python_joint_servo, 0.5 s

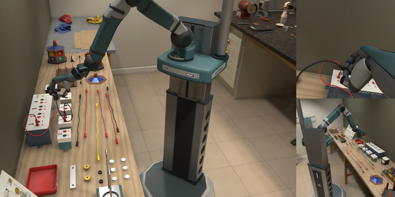R joints 37 44 108 -31 32, 601 -364 253, 53 0 -85, 44 -86 27, 0, tips 14 36 105, 19 55 109, 6 45 63. Torso joints 828. Base. Camera 1353 645 947, -72 -47 -50, -55 83 1
arm.servo_j([0.640, 0.773, 1.883, -0.544, 0.559])
arm.gripper.move(0.000)
arm.move_thumb(0.014, 0.036, 0.105)
arm.move_index(0.019, 0.055, 0.109)
arm.move_middle(0.006, 0.045, 0.063)
torso.move(0.828)
base.move(0.000, 0.000, 0.000)

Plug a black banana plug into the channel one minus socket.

arm.servo_j([0.570, 0.964, 1.636, -0.577, 0.902])
arm.move_thumb(0.021, 0.058, 0.091)
arm.move_index(0.024, 0.033, 0.091)
